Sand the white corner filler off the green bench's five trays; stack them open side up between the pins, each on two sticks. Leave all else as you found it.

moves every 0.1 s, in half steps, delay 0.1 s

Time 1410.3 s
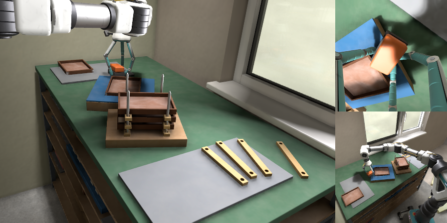C525 R456602559500599486582507556040t500456698i514512697m489512696e474528480

R473492486
R508498473
R536502481
R522500504
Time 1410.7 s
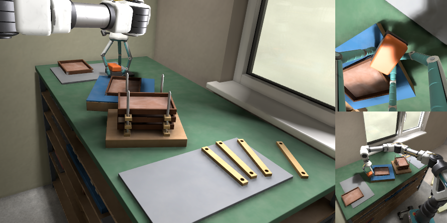C525 R453601559501599487582507557040t500456698i515513697m489512696e473528481

R492498519
R468492507
R473492486
R508498473
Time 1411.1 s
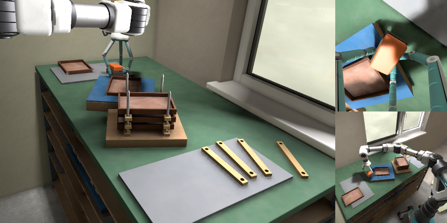C525 R453602560501599486582507557040t500456698i514512697m489512696e472528482

R536502479
R520502502
R491498517
R470494507
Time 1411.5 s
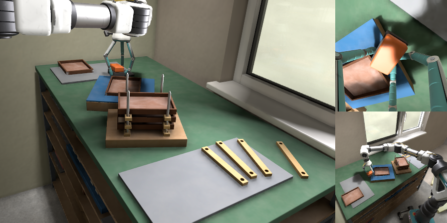C525 R455602559500599486582507556040t500456698i515513697m489512696e474528480

R473492490
R500498476
R526502480
R531504509502506502500
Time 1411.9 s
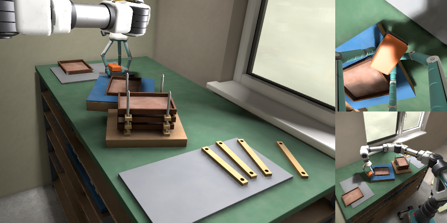C525 R453602558501599487582507557040t500456698i515513697m489512696e473528481

R525502536504512504500
R512498561509516505500
R502494570510518505500
R499494552508514503500
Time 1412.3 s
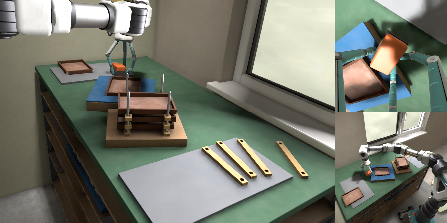C525 R457602565498599489586508551040t500456698i515513697m489512696e471528483

R498494526
hold
hold
R498496498502500498500
hold
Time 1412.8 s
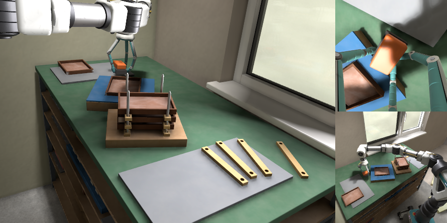C525 R457602570496600492588507547040t500456698i515513697m489512696e467528486

hold
Ri499477495m497479497
R498486498
R498468498
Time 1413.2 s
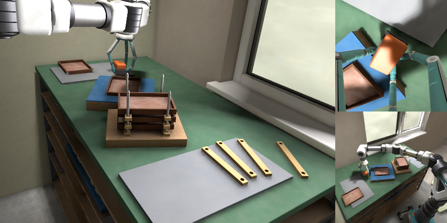C525 R457602570497600492588506547040t500456698i514513697m489512696e467528486

R503442494
R513418489
R540418474
R572440457
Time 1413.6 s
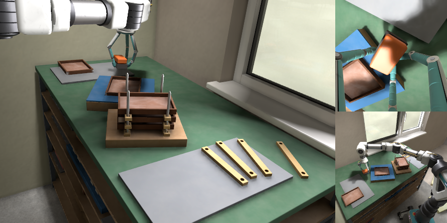C525 R458593570497600493588506547040t500456698i514513696m489512696e468525486

R603468443
R618486433
R622494431
R622498431500500498500
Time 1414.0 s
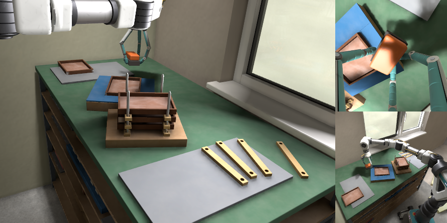C525 R475588561497600493588506547040t500456698i514513696m489512696e477522478

R622498433
R622500433
R620504433500500498500
R620512431
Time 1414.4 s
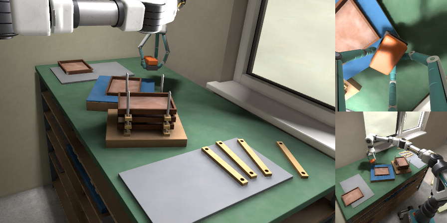C525 R495589551497600493588506547040t500456698i514513696m489512696e485522467

R618520433500500498500
R616532433
R607550438500500498500
R592572448
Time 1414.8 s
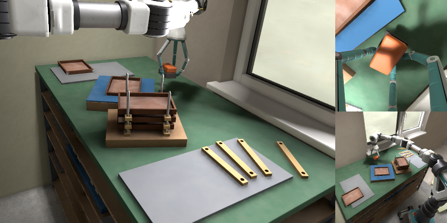C525 R515593540498600492588505547040t500456698i514513696m489512696e490523459

R567586460
R538592476
R515580489
R502562496
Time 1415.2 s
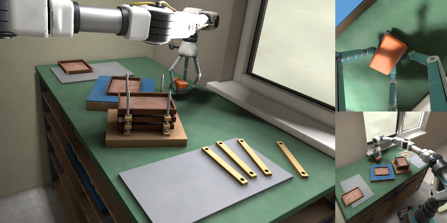C525 R526607534498600492588505547040t500456698i514513696m489512696e492527456

R498538496
R496518496
hold
hold
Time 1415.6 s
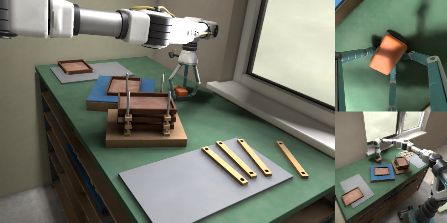C525 R527614534499600492588505547040t500456698i514513696m489512696e491530457

R494500497t500530494i496488497m502490498
Rt500510498i500494499m499495499
R494498497t500499500i501500500m499500500
Rt500498500i502499500
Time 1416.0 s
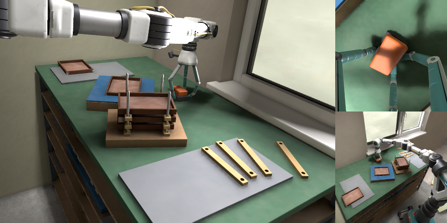C525 R526614534499600493588505547041t500456698i514514696m489514695e491530457

R496494496t500498500i503500500m498500500
R496490496t500499500i503500500m497500500
R496484496t500495500i509503501m491503501
R498478496t500488501i520508502m479508503
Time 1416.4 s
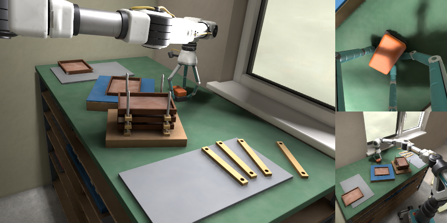C525 R526614534499600492588505547047t500452698i517515696m486514696e491530457

R498468496t500486501i525511503m472512503
R498460496t500492501i519509502m478509502
R496466498t500499501i510504501m488505501
Rt500503500i504501500
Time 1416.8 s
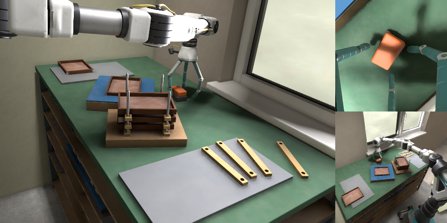C525 R526609534499600493588505547094t500439699i542526699m458526699e492529456

Rt500504500
Rt500505500m499500500
R498496496t500505500
Rt500504500
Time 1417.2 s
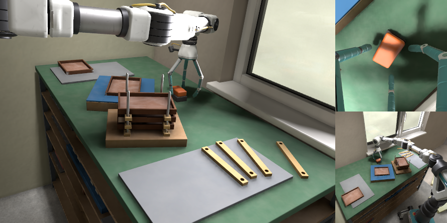C525 R526608534499600492588505547094t500444699i545526699m455526699e492528456

R498488496t500503500
R498472496
R496452500502500498500
R492434505506500497500
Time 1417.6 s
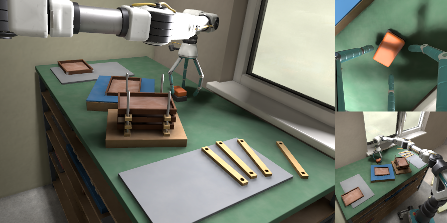C525 R526606534499600493588505547091t500448699i545526699m455526699e492528456

R487436509510500497500
R485450513512500499500
R487472509510500499500
R491486507508500499500
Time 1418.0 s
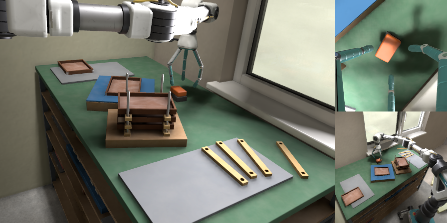C525 R525597536500600498588501547091t500448699i545526699m455526699e493525453

hold
hold
hold
hold
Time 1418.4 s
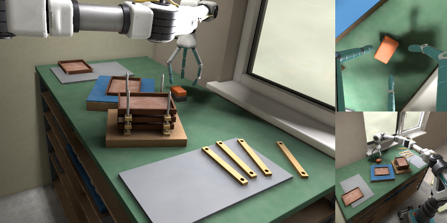C525 R524596537500600500588500547091t500448699i545526699m455526699e494524451

R496510496500502500500
R493526495
R493548495
R494564497500502500500
R496566496
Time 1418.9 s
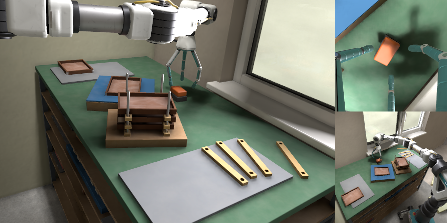C525 R524600537500600500588500547091t500448699i545526699m455526699e494526451

R496560496
R496546496
R496534496
R498520498
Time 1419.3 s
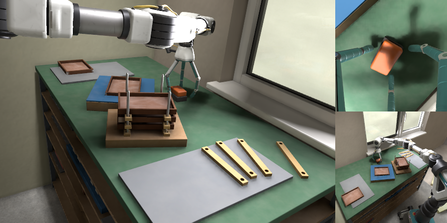C525 R524611537500600500589500546091t500448699i545526699m455526699e494529451

R498508498
hold
hold
hold
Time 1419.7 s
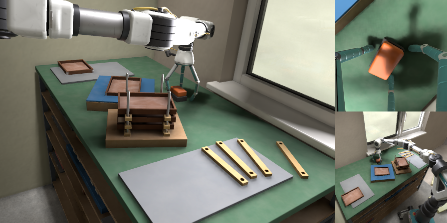C525 R524614537500600500589500546091t500448699i545526699m455526699e494530452

Rt500506500i495497500m505497500
Rt500511500i490494500m510494500
Rt500512500i490494500m510494500
Rt500512500i490494500m510494500
Rt500499500i490494500m510494500
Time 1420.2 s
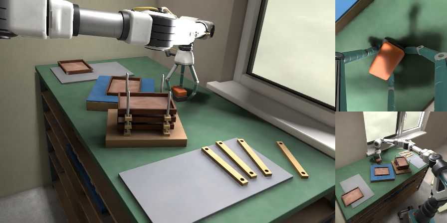C525 R524614537500600500589500546069t500459700i535520699m465521699e494530452

Ri501500500m510494500
Rm510493500
Rt500501500i500499500m505496500
Rt500514498i482490497m510492497
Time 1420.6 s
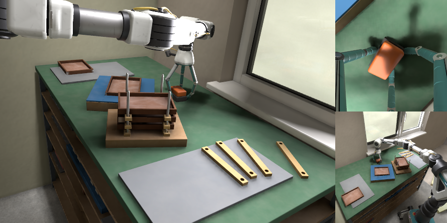C525 R524614537500600500589500546062t500456700i534520699m475516700e494530452

Rt500527494i467481490m523485490
Rt500536491i464477486m533478485
Rt500536491i479479491m526476487
Rt500534491i493478495m512475492
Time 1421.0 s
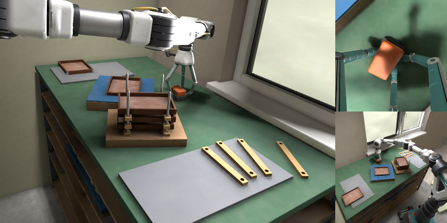C525 R524614537500600500589500546037t500459699i508515694m493515695e494530452

Rt500532492i484480491m515479491
hold
hold
R498478498i486480492m514479491
R496456498
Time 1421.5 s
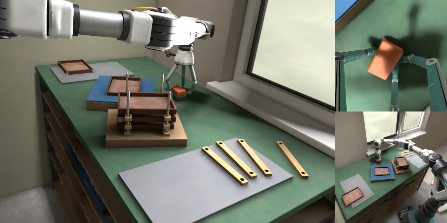C525 R524614537500600500589500546036t500458699i506515694m495515694e494530452

R492424497
R482400496500496500500
R455394494498490500500e505464493
R427402494498482498500
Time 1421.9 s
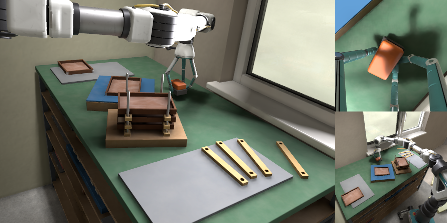C525 R523605537500600500589500546036t500458699i506515694m495515694e494527451

R397422493496476498500i488479492m513478491
R379442491496472498500
R369462490496470498500
R363474490498470498500
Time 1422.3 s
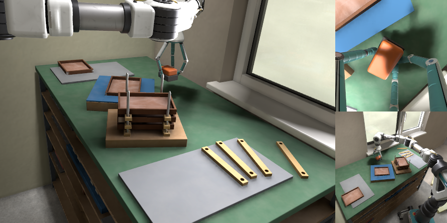C525 R509591536501600499582500557036t500458699i506515694m495515694e496522447

R360484488498470498500
R358490489498470500500
R358494489496470500500
R359494491496472500500
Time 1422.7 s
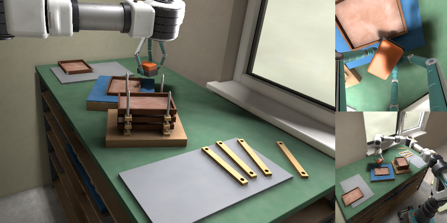C525 R487588535504600498571499570036t500458699i506515694m495515694e496522447

R361496490496472498500e483500538
R361496490498472498500i488478492m512477491
R360496488498470498500
R360498488498470498500
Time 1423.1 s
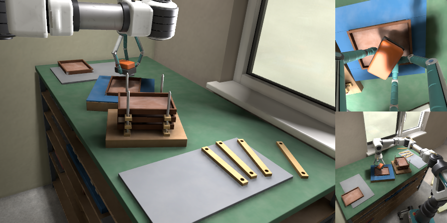C525 R464588533505600497559500581036t500458699i506515694m495515694e494523453

R369512490496472498500
R379528491496474498500
R415552494498482500500
R451566494
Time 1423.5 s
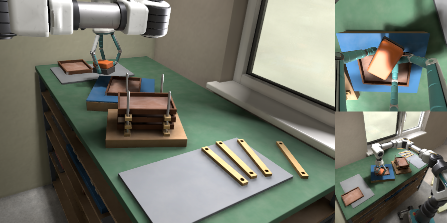C525 R442590532507600496545500589036t500458699i506514694m495514694e488524462

R481564494
R494550497
R498530498i489477492m511476491
hold
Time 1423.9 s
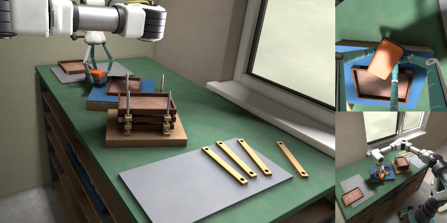C525 R436600531507600496541501591036t500458699i506514694m495514694e487528465

hold
hold
hold
R495496531502506500500
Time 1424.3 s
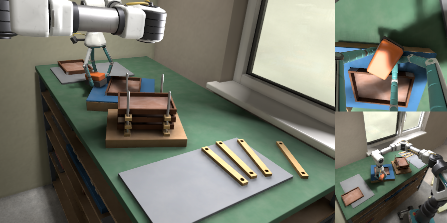C525 R436603532507600496541501591035t500457699i505514694m495514694e487529465

R490496565502512502500e470498543
R486494594502518502500
R489496599502520502500i491477492
R509496576
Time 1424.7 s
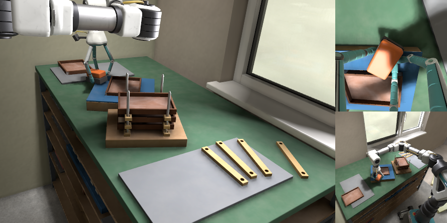C525 R435602542506600496547501588035t500457699i505514694m495514694e483528470

R530494541
R532496479
R516498434m510476492
R488498461i489478492m507477493
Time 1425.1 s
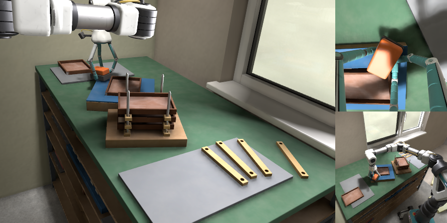C525 R438602548505600497551500586035t500456699i507512694m497513694e480528474

R471496517
R484496550
R512498539
R524496478
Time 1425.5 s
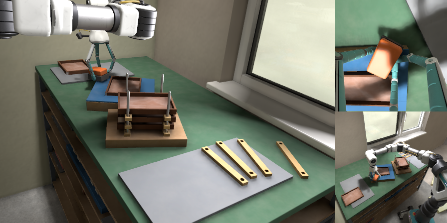C525 R436603549505600497551500586035t500456699i507512694m497513694e479529474

R516496432m505477493
R486498461
R471498517
R484496550
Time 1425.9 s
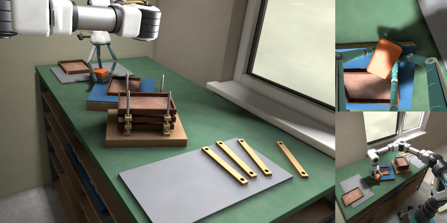C525 R438602544505600498551499586034t500456699i506512694m496512694e483529470

R512496539
R524496478
R516498432i491479492m505476493
R488498461
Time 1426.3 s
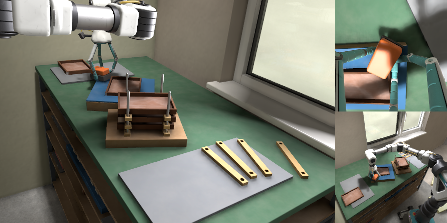C525 R438602548505600497551500586034t500456699i507512694m497512694e480529474

R471496517e480496526
R484494550
R510496539
R524496478
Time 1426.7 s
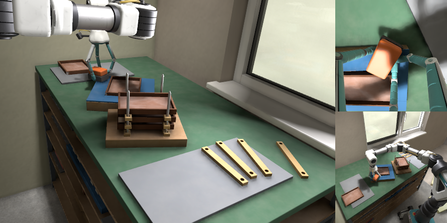C525 R436603549505600497551500586034t500455699i506512694m496512694e480528474

R516498432
R488498461t500536492i491479493m504476494
R471498517
R485496552
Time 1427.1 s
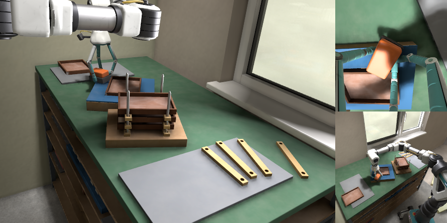C525 R438602543505600497551500586034t500455699i506512694m496512694e483528470

R510496539
R524496480
R514496434
R488498461
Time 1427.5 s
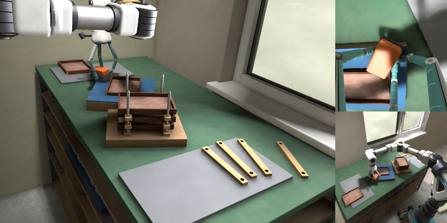C525 R438602548505600497551500586034t500455699i507512694m497512694e480528474

R471496517m502475494
R484496550
R510496539
R524496478
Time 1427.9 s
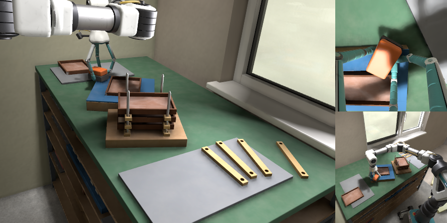C525 R436602549505600497551500586034t500455699i506512694m495512694e480529474

R516498434
R488498461
R471498517
R484496550i493480493
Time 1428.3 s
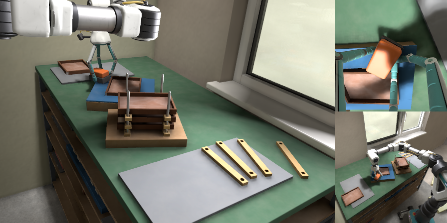C525 R438602544505600498551500586034t500455699i506512694m495512694e483529470

R509496537
R524496480
R516496434
R489498463e515494483
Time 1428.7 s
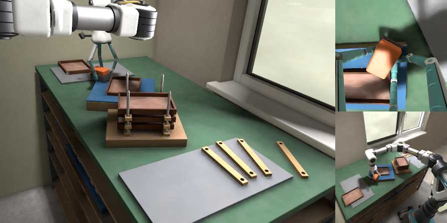C525 R438602548505600497551500586034t500455699i507511694m496512694e480529474

R471496517m501475494e480496524
R484496548
R509496537
R524498480
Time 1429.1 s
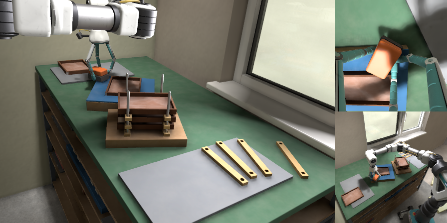C525 R436602549505600497551500586034t500455699i506512694m495512694e480528474

R514498436i494479494m503474494
R489498463
R473496514
R484494548
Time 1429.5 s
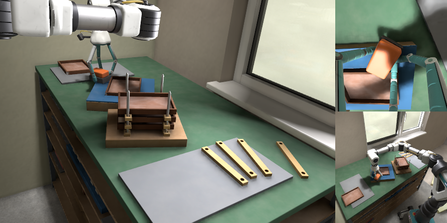C525 R438602544505600497551500586034t500455699i506511694m495512694e483528470

R509496537
R522496480
R514498436
R489498463i494480494m501474494
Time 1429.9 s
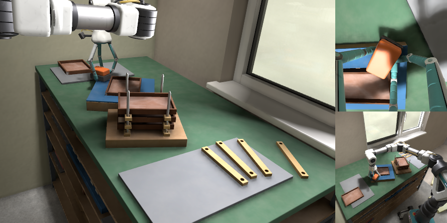C525 R438602548505600497551500586034t500455699i506511694m496511694e480528474

R473496516
R484496548
R507496537
R522496480
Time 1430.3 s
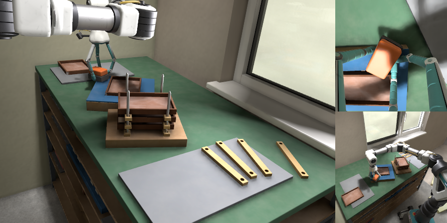C525 R436602549505600497551500586034t500455699i506511694m495511694e480529474

R514498436
R489498445
R470498475
R470496481500494498500i496480494
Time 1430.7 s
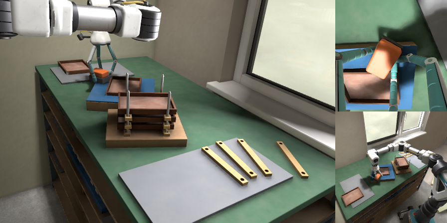C525 R438602543505600497551499586034t500455699i506511694m495511694e483529470

R480498460498486498500
R500496434498482498500
R507496425496480498500
R507496445
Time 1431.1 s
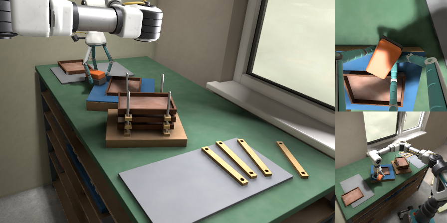C525 R436602536506600497545500589034t500455699i506511694m495511694e484529469

R501498470498492500500
hold
R498496496
hold
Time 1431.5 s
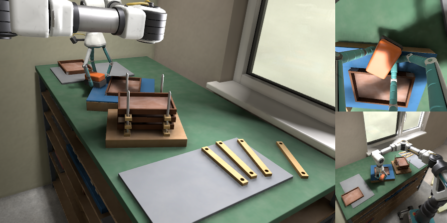C525 R436602531507600496540501591034t500455699i506511694m495511694e487529464

hold
Ri496479494m501474494
R496496504
R495496535500506498500e482498526
R492496569500514498500e464494551
R490496595500520496500e450498567
